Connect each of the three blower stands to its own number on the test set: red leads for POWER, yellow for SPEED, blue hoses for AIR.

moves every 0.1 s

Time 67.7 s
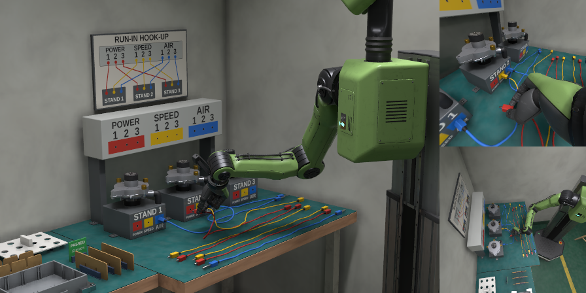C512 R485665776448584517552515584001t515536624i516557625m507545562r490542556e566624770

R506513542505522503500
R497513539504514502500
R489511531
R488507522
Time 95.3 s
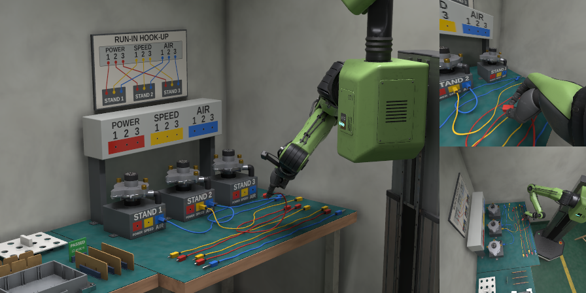C512 R538652779462589525526484595000t516536624i517558626m507545563r490543556e588588798

R500500500500501500500t502512496
hold
hold
hold
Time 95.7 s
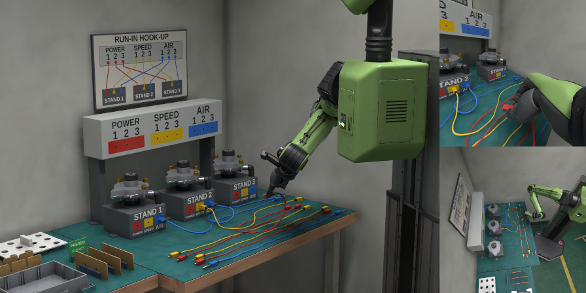C512 R538652779462589526527484595001t516536624i516559626m507545563r490543556e588588797

B501500502
B503500507
B508500516
B513500526
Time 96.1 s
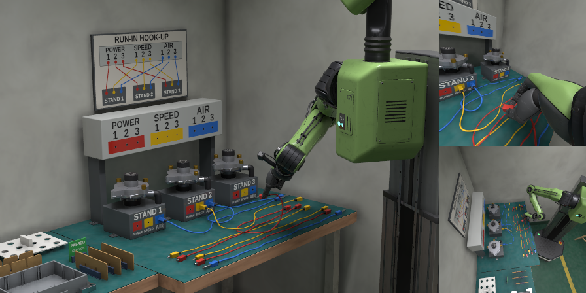C512 R533652777461589525524484596001t516536624i516559626m507545563r490543556e584588796

B518501535
R498500498 B522501544
B526501551
B530502558
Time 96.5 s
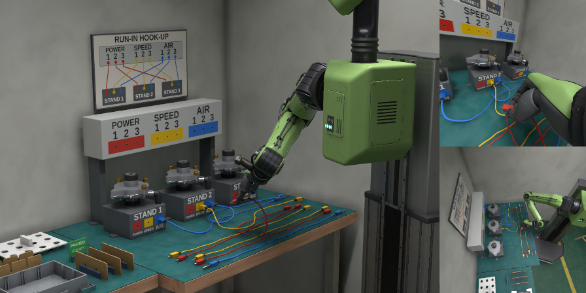C512 R510652761458589519510484598001t516536624i516559626m507545563r490543556e561589789

R499500499 B534502565
R498500499500499500500 B536502569
Rt500512496i502487495 B538503574
B540503577
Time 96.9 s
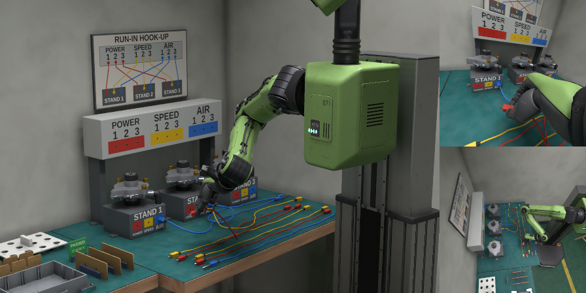C512 R480652731455589508487484598001t516536624i516559625m507545563r490543556e524588770

B541503577
B541503578
B540503579
B539503576
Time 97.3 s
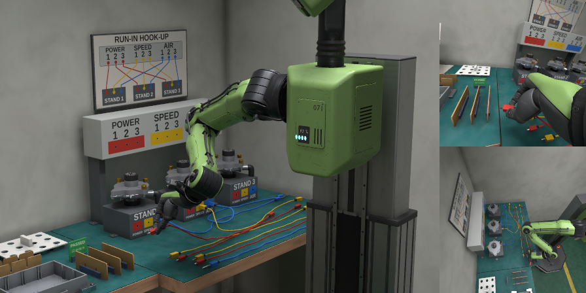C512 R457652697455589499466484593001t516536624i516559625m507545563r490543556e488588740

B538503573
B536503568
B533502562
B530502556
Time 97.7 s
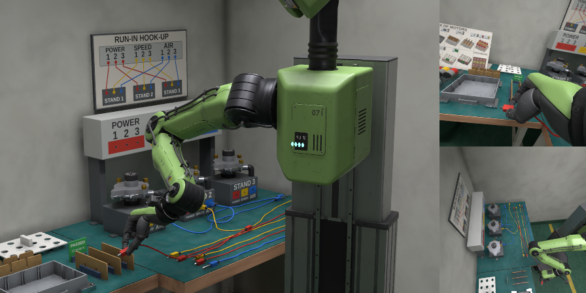C512 R442652653456589488446484582001t516536624i516559625m507545563r490543556e464588707

B526502550
B522502542
R501500501 B517501533
B512501524
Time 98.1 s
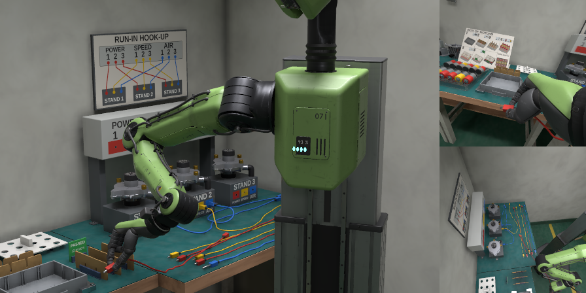C512 R438652632458589484437484576001t516536624i516559625m507545563r490543556e452588684

B508501515
R501499502
B500501498
B499501491
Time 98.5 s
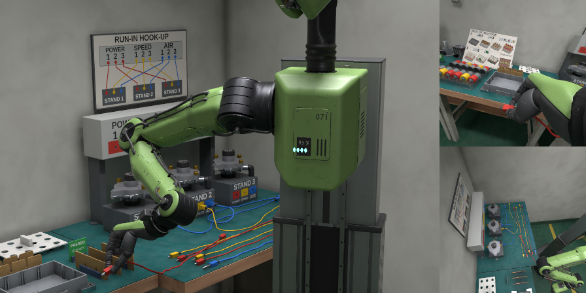C512 R438652628458589483435484574001t516536624i516559625m507545563r490543556e450588680

B500501482
R500500500500501500500 B500501474
R500500500 B500501466
B500501459
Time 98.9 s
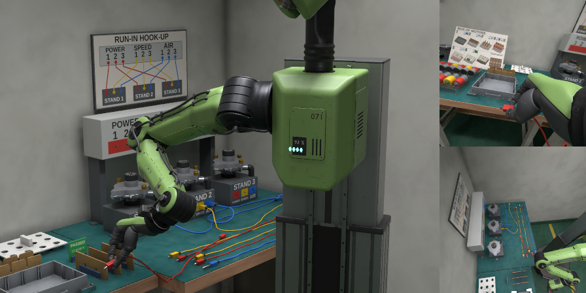C512 R438652639456589487443484580001t516536624i516559625m507545563r490543556e454589688

B500501452
R500500501 B500501446
B500501440
B501501434
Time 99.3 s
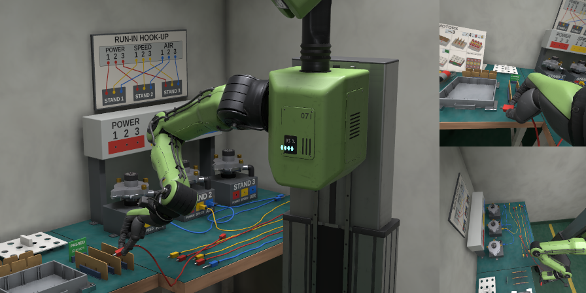C512 R441652660455589495458484589001t516536624i516559625m507545563r490543556e465588704

B501501430
R501500500 B500501426
B500501424
B501501422
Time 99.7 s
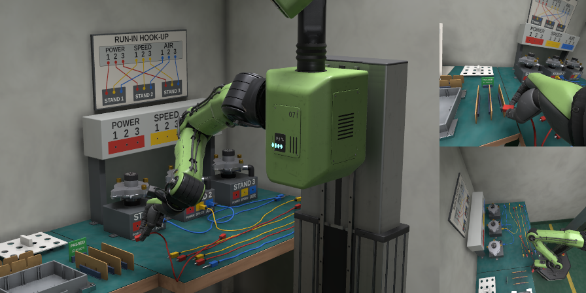C512 R450653687455589505479484596001t516536624i516559625m507545563r490543556e483588724

B501501420
B501501417
B501501418
B501501419
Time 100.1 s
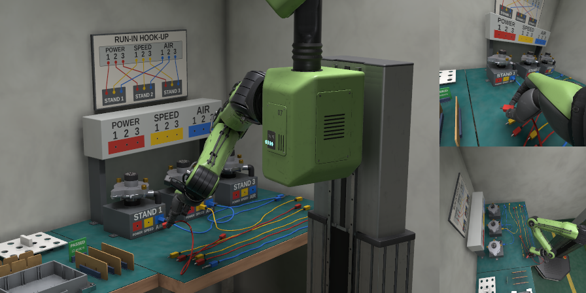C512 R467653712457589516504484599001t516536624i516559625m507545563r490543556e508588740

B501501421
B501501423
B501501426
B501501429
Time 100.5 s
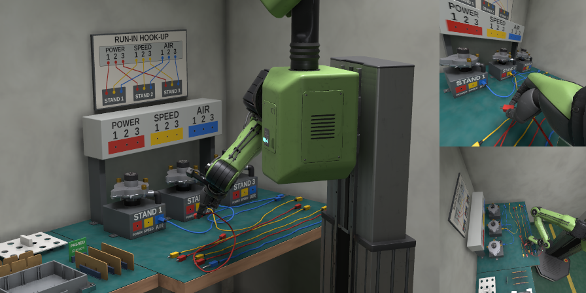C512 R488653732462589526527484595001t516536624i516559625m507545563r490543556e535588749

B501501433
B501501438
B501502444
B501502451
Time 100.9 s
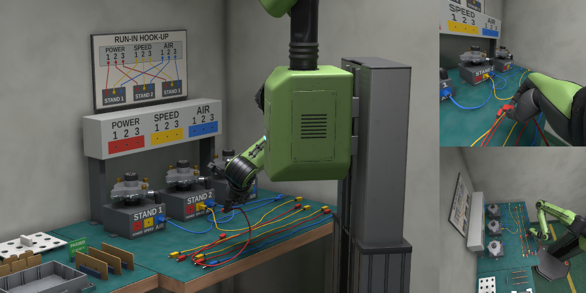C512 R507653743468589532544484589001t516536624i516559625m507545563r490543556e557588751

B501502457
B501502464
R499499500 B501502471
B501502479
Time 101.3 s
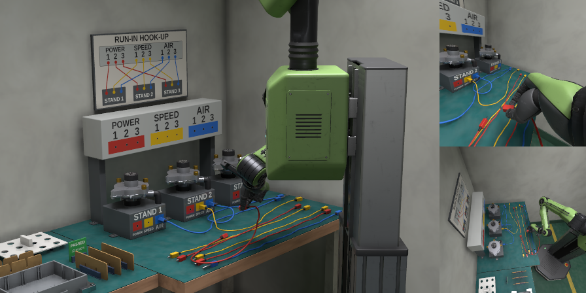C512 R519652748471589535553484584001t516536624i516559625m507545563r490543556e571588751

B501502487
R499500500 B500502494
hold
hold
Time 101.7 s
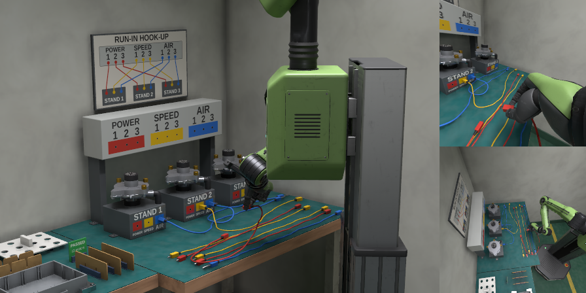C512 R521652749472589536554484583001t516536624i516559625m507545563r490543556e574588750

hold
hold
hold
hold
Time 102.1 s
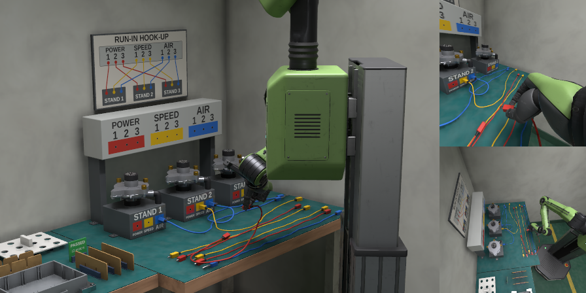C512 R521652748472589536554484583001t516536624i516559625m507545563r490543556e574588750

B500500500
hold
hold
R497501503501499499500
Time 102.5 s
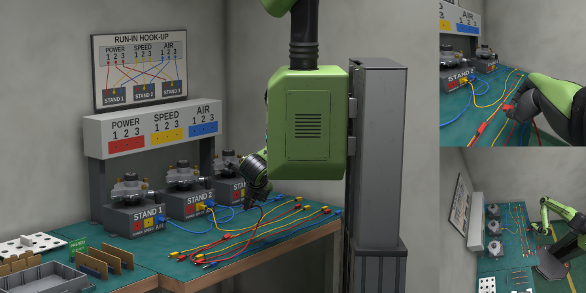C512 R521652749472589536554484583001t516536624i516559625m507545563r490543556e574588750

R493502508502499499500
R488504515503500501500
R483507522504502503500
R478511529504505506500
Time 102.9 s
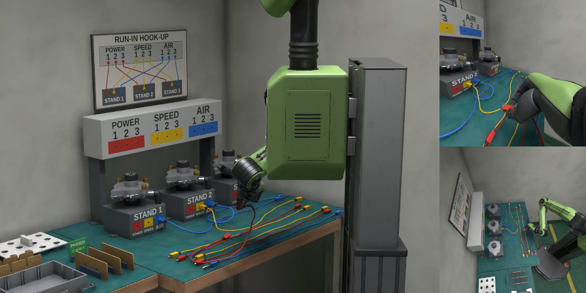C512 R514655757470587540556481581001t516536624i516559625m507545563r490543556e571590751

R474513535504507509500t501514496i503486495
R471514539503507510500t501517494i503483493
R469516541502507511500t502520493i504480492
R468517542500506512500t502522491i503478490
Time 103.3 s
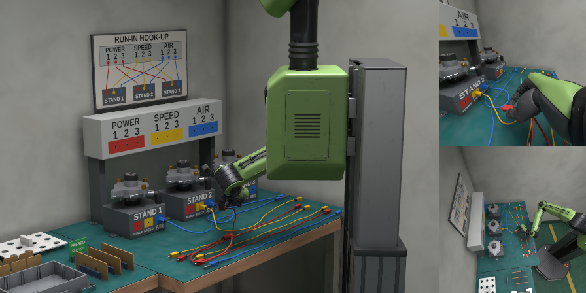C512 R500662774462580547567488574000t516536624i520558626m507545563r490543556e567598749

R468517542499504512500t503525490i503475489
R470516539498503511500t504527488i498474487
R472515535498502509500t508526488
R475512528498501506500t510526488
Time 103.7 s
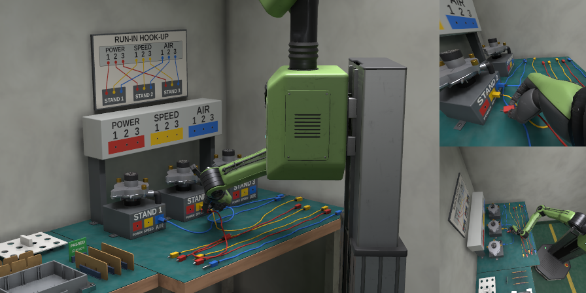C512 R487669791453575546571500571000t512537624i517558625m507545563r490543556e559606746

R479509522498500503500
R485505516
R491502509499499501500
R495500504t504524490i503477489
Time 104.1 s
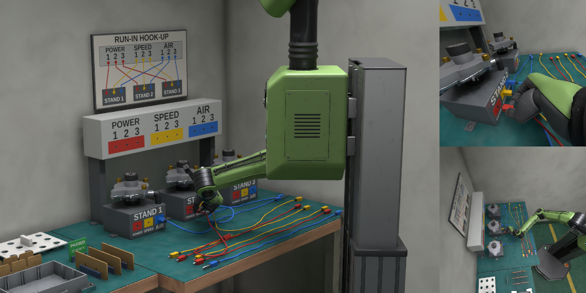C512 R481671796452575544570503571000t517536624i517558625m507545563r490543556e553610744

R499499501500500500500t503516494i502485494
Rt502512496i501488495
R500500500i500487495
R500500500t501512496
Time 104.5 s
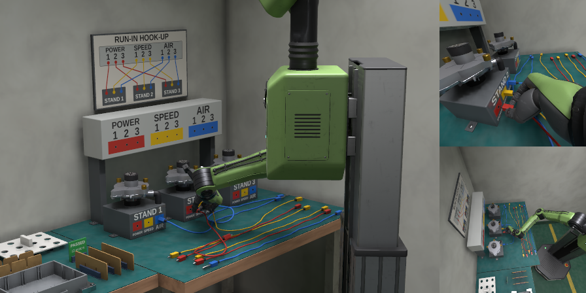C512 R480671797452575544570503571001t518536624i516559625m507545563r490543556e553610744

Ri501487496
hold
hold
R501500500
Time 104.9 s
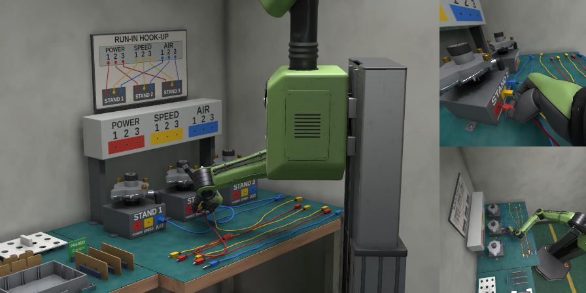C512 R480671796452575544570503571001t518536624i516559626m507545563r490543556e553610744

hold
hold
Rt499512496
hold
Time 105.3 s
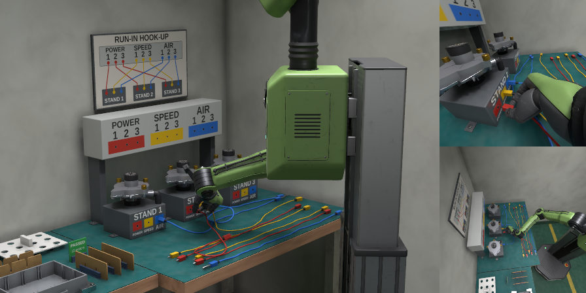C512 R481671797452575544570503571001t517536624i516559626m507545563r490543556e553610744

R500500500500497499500
R500500500501493498500
R500499500501492499500
hold
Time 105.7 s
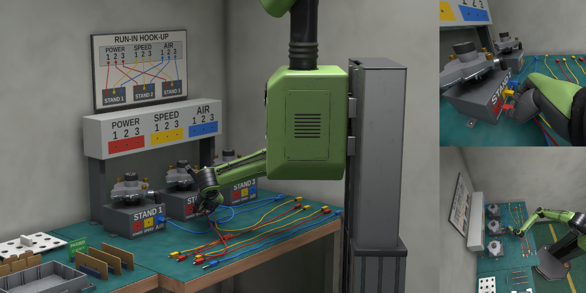C512 R481671797449576541564501577001t517536624i516559626m507545563r490543556e555608745

R498500501500499500500
R496500503
R496500503
R496500503
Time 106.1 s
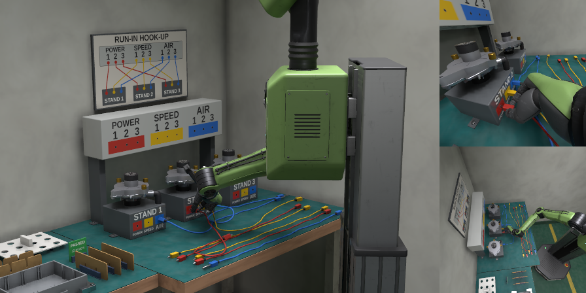C512 R479671798449576541564501577001t517536624i516559626m507545563r490543556e554608745

R497500503
Rt501514495i503483493
Rt502517494i504480492
Rt502520493i504478491
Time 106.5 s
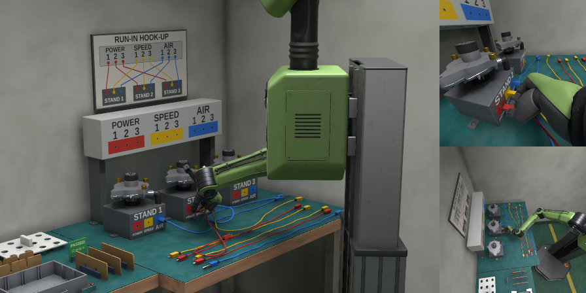C512 R479671798450576541564501577000t516536624i517559626m507545563r490543556e554609745

Rt502522491i504476489
Rt503525490i503473487
Rt503526489i503472486
hold
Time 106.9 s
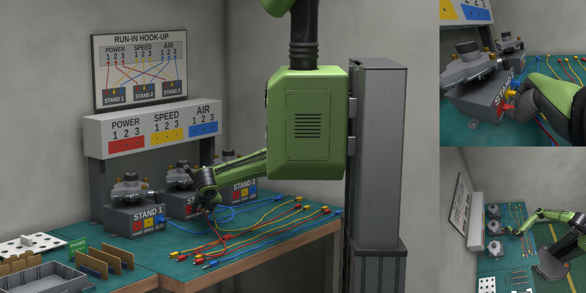C512 R479671798450576541564501577000t516537624i516558625m507545563r490543556e554609745

R496500501500501501500t505535481i507464479
R492499502499504501500t506538479i508461476
R489499502499507501500t506538478i508461475
R488499503498507502500t507537479
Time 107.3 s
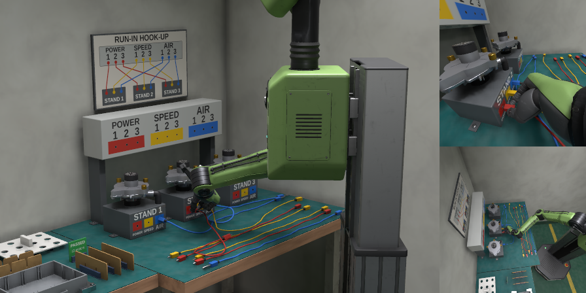C512 R478671798452576543569503572000t514538623i516559625m507545563r490543556e551611743

R488499503498506502500
R489499504499505502500
R489499505499503502500t507535480i509459476
R489498505499501501500
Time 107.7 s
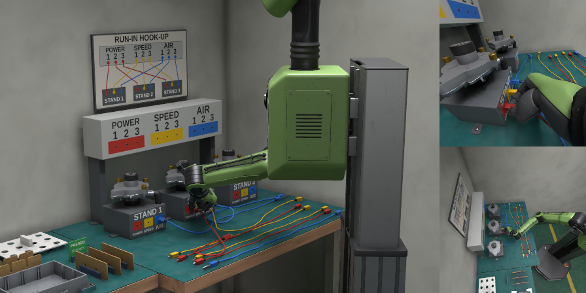C512 R476671799455577546575505565000t513541622i515562626m507545563r490543556e546614741

R490498504
R491499504
R492500504500499502500
R492499504
